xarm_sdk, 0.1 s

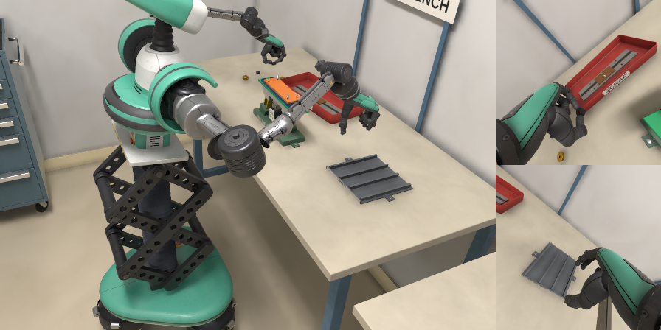R 491 -410 1074, 1 0 -100, 100 -1 1, 65, tips 15 6 125, 24 86 126, 6 87 125, -10 40 66, -21 39 59. L 556 229 1001, 1 0 -100, -100 0 -1, 7, tips 18 -31 106, 18 -61 108, 6 -45 65, -10 -42 58, -22 -41 53. Base. Camera -279 -1309 1750, 35 73 -58, 91 -41 2
right.set_servo_cartesian([490.6, -409.9, 1074.1, 179.6, 0.2, 89.4])
right.set_gripper_position(576)
right.move_thumb(15.4, 6.4, 124.5)
right.move_index(23.7, 86.2, 125.6)
right.move_middle(6.3, 86.6, 125.4)
right.move_ring(-9.7, 40.1, 66.3)
right.move_little(-21.4, 39.4, 59.1)
left.set_servo_cartesian([556.0, 228.7, 1001.1, -179.6, 0.0, -90.1])
left.set_gripper_position(58)
left.move_thumb(17.9, -31.2, 106.5)
left.move_index(17.9, -61.1, 108.0)
left.move_middle(6.2, -44.5, 64.8)
left.move_ring(-9.6, -41.7, 57.7)
left.move_little(-21.6, -40.8, 52.9)
base.move(0.0, 0.0, 0.0)

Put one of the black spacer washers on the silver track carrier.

right.set_servo_cartesian([490.5, -410.0, 1074.0, 179.5, 0.2, 89.4])
right.set_gripper_position(581)
right.move_thumb(15.5, 5.8, 124.5)
right.move_index(23.7, 86.4, 125.6)
right.move_middle(6.3, 86.8, 125.4)
right.move_ring(-9.7, 40.1, 66.4)
right.move_little(-21.4, 39.5, 58.4)
left.set_servo_cartesian([538.6, 176.9, 1019.8, -179.8, -0.1, -90.2])
left.set_gripper_position(0)
left.move_thumb(18.2, -33.2, 105.3)
left.move_index(18.8, -57.5, 106.5)
left.move_middle(6.2, -44.6, 64.8)
left.move_ring(-9.8, -41.3, 57.9)
left.move_little(-21.3, -40.8, 52.8)
base.move(-0.2, 0.0, 0.0)
